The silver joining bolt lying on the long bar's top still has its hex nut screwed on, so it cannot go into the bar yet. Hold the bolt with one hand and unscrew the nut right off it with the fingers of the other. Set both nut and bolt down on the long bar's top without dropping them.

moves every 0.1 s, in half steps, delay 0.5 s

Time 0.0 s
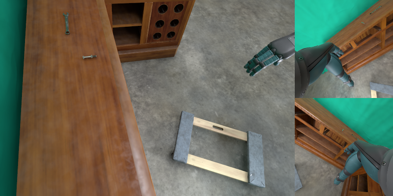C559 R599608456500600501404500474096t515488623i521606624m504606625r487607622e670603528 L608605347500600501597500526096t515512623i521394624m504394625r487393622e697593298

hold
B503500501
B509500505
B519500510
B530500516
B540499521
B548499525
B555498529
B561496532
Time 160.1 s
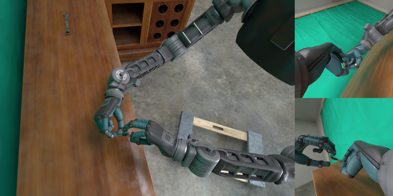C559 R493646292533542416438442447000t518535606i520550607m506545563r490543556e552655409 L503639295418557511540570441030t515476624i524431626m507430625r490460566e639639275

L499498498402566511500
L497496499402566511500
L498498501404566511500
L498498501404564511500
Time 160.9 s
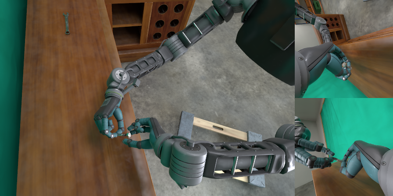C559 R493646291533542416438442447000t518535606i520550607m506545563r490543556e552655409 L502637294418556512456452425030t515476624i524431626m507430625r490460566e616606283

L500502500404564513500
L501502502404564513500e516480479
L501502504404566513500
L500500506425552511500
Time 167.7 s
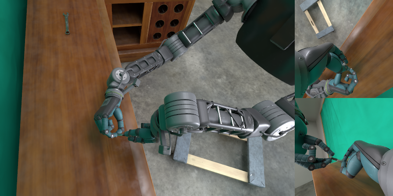C559 R493646292533542416438442447000t517535606i520550607m506545563r490543556e552655409 L502637295418556513443418496006t515464624i524444625m506442625r490457557e609620302

L500500500497502499500t500501500i501500500m500499500r500499499
L500500500496502500500t500502500i500498500m500497500
L500498500496504500500t500504500i500495500m500495500
L500500500496504501500t501510500i500487500m500489500r500501502e503500490
L500500500494504502500i500489500m500490500r500501504e504500488
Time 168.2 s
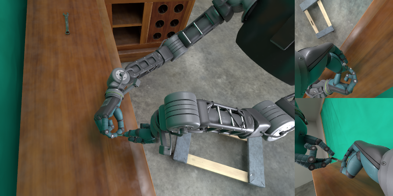C559 R493646291533542416438442447000t518535606i520550607m506545563r490543556e552655409 L502637294418556512443418496007t514465624i523444625m506442625r490459559e609620302

L500500500482512503500m500495500r500501505e507500480
L499498503462526506500t500502500r500501505e516498462
L499498503439542508500e528494443
L501502502421556511500
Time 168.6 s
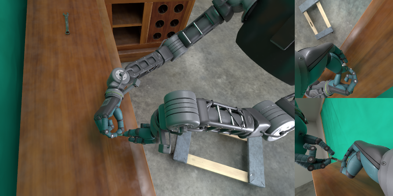C559 R493646292533542416438442447000t517535606i520550607m506545563r490543556e552655409 L502637294419557512443418499014t514468625i524441625m506438625r490458558e609620302

L501504502410562510500r500500501
L501504504406564512500
L501500504406566512500e545508443
L501500502406566512500
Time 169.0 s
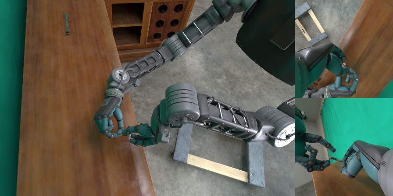C559 R493646292533542416438442447000t517535606i520550607m506545563r490543556e552655409 L502637294418556512449419529030t515476625i524431625m506431625r490460565e612620295

L501500502404566513500
L501502504405566514500e554490439
L501500502405566514500
L502500499407566514500
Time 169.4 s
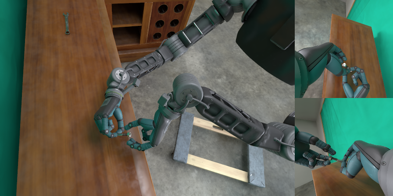C559 R493646292533542416438442447000t517535606i520550607m506545563r490543556e552655409 L502637295418557512482457588030t515476625i524431625m506431625r490460566e620623284

L500498500407566514500e549476454
L500498500405566514500
L500496500407566514500
L500498500411564512500e534514483
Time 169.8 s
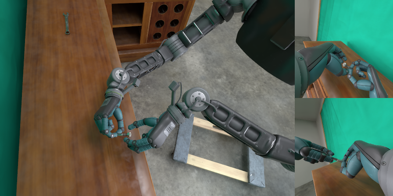C559 R493646292533542416438442447000t517535606i520550607m506545563r490543556e552655409 L502638295418557511528523593030t515476625i524431625m506431625r490460566e630621272

L499498498421556511500e530556501
L499500498435544509500
L498500494447536507500
L499498492453532507500e498596552
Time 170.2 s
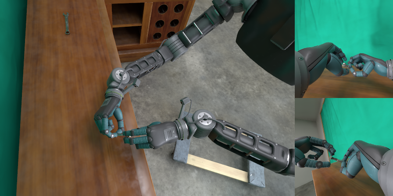C559 R493646292533542416438442447000t517535606i520550607m506545563r490543556e552655409 L503638296418556511556573538030t515476625i524431625m506431625r490460566e639617264

L501502491449534506500
L500498496433548510500
L499498496416558510500
L497496497407564514500
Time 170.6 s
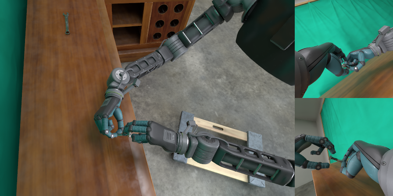C559 R493646292533542416438442447000t517535606i520550607m506545563r490543556e552655409 L503638296418557512554582479030t515476625i524431625m506431625r490460566e643630267

L497498499404566513500
L499500498404568511500
L499498498404566511500
L499496498402566511500
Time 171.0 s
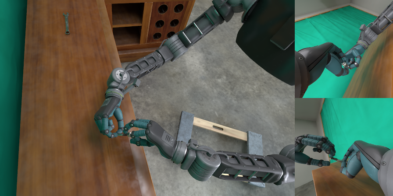C559 R493646292533542416438442447000t517535606i520550607m506545563r490543556e552655409 L503638295418557512534564431030t515476625i524431625m506431625r490460566e638636275

L500498500402566511500
L498498501404566511500
L497498499404566511500
L497498499404566513500
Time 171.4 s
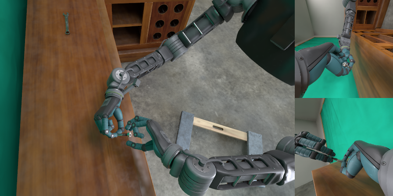C559 R493646291533542416438442447000t517535606i520550607m506545563r490543556e552655409 L503638294418556512489505401030t515476625i524431625m506431625r490460566e624619277

L500498500404564513500
L500500500404564513500
L501498502402564513500
L499500503402566513500
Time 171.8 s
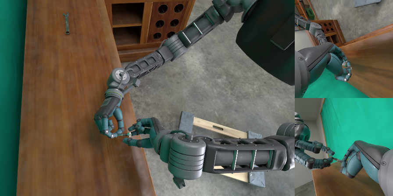C559 R493646291533542416438442447000t517535606i520550607m506545563r490543556e552655409 L503637294418556512454449427030t515476625i524431625m506431625r490460566e617607282

L501502504404566513500e514480480
L501502502404564513500
L501500504417556512500
L501500504450534508500
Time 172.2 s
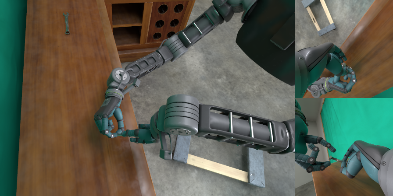C559 R493646292533542416438442447000t517535606i520550607m506545563r490543556e552655409 L502637293418556512443418501030t515476625i524431625m506431625r490460566e615598284

hold
hold
L498498501502500499500
hold
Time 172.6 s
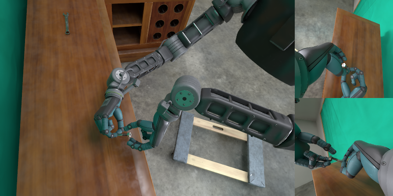C559 R493646292533542416438442447000t517535606i520550607m506545563r490543556e552655409 L502637294418557512469440574030t515476625i524431625m506431625r490460566e619594280

L500500500
Rt504519490 Lt500491500i500507500m500508500
L500500500502498499500t500488500i500511500m500512500
L500500500504498499500t500491500i500511500
